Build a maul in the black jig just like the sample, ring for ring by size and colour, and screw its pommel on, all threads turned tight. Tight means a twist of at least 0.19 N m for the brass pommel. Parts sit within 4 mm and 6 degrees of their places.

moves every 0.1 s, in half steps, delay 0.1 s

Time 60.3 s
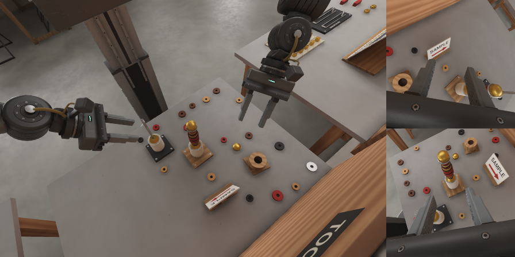C558 R449605315566571525535500406047e347531286 L527610316461571441408474529047e561549420

L495532430496518499500e458478411
L505518432493518495500e455476416
L512504435490520490500e454472420
L520492439488520486500e453470428
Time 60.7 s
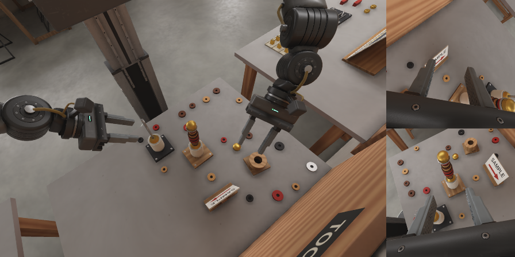C558 R449605315566571525535500406047e347530286 L526616301453569445413475543047e552545401

L523480441487518483500e455470436
L522470447487518481500
L520464457489518484500
L517462465490514486500
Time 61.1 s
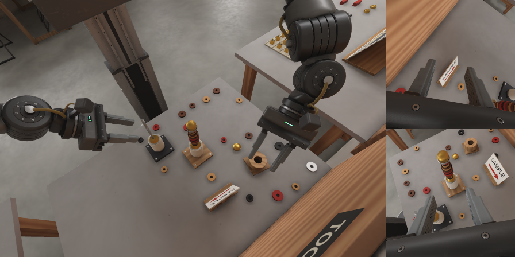C558 R449605315566571525535500406047e347530286 L530612289454570445418490557047e542539387

L513468472492512486500
L508476479494508491500
L504488489497504495500
L503496496498502498500
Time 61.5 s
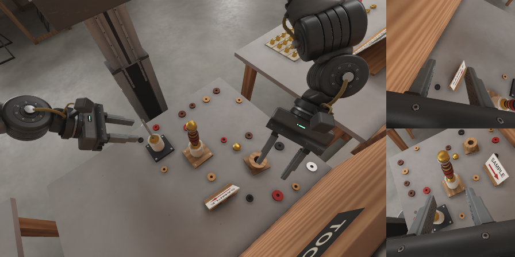C558 R449605315566571525535500406047e347530286 L533606284455571446423499563047e536536380

L502498500
hold
hold
hold
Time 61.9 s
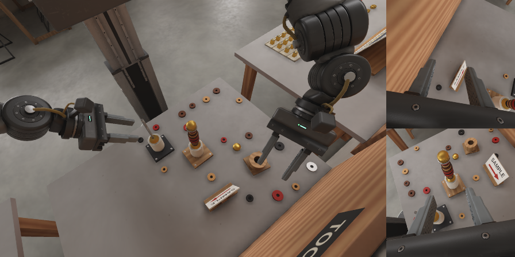C558 R449605315566571525535500406047e347530286 L533605284455571446423500564047e535536380

R500504500e498506500 L500506502e506502503
R500514500e498514500 L500514502e506510503
R500524500e498524500 L500524500e504522503
R500530500e500532500 L500530498e502532500
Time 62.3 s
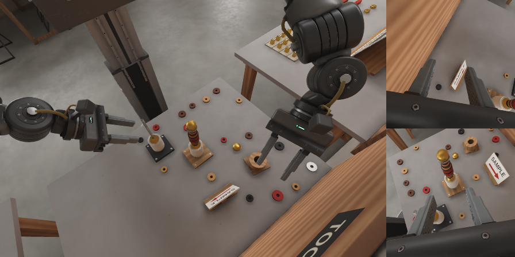C558 R449607315566571525535500406047e347532286 L533607284455571446423500564047e536536380

R500538500e500538500 L500538500e500540500
R500546500e500544500 L500544500e500546500
R500552500e500552500 L500554500e498552500
R500560502e500558500 L500560500e494558497
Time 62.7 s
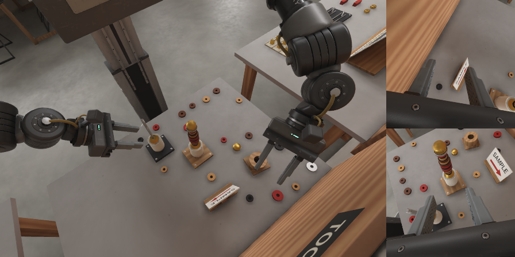C558 R449616315566571525535500407047e347540286 L533616284455571446423500564047e536544380

R500556500e500554500 L500556500e496554499
R500548500e500548500 L500548500e500548500
R500542500e500544500 L500544502e502544502
R500542502e500542500 L500542502e500544500
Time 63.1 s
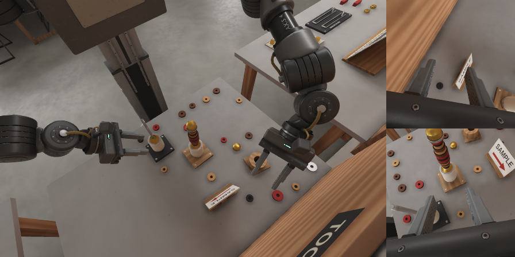C558 R449627315566571525535500407047e347551286 L533628284455571446423500564047e535556380

R500542502e500542500 L500542502e500544500
R500544500e500544500 L500544500e500544500
R500544500e500544500 L500544500e500544500
R500542500e500542500 L500544500e500544500
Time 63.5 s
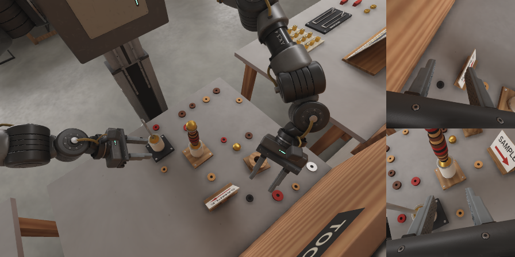C558 R449637315566571525535500407047e347560286 L533637284455571446423500564047e535565380

R500544500e500544500 L500544500e500544500
R500542500e500544500 L500542500e502544500
R500544500e500546500 L500542500e502544500
R500548500e500548500 L500548500e500548500
